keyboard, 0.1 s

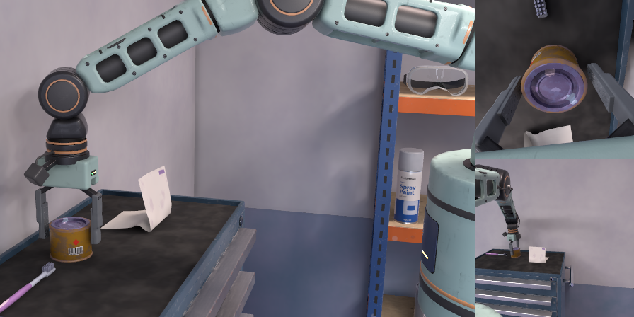R -265 375 1032, 0 100 0, -98 0 21, 80. Camera 413, 1 23 97, 100 -2 0

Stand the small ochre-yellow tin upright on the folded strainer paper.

-
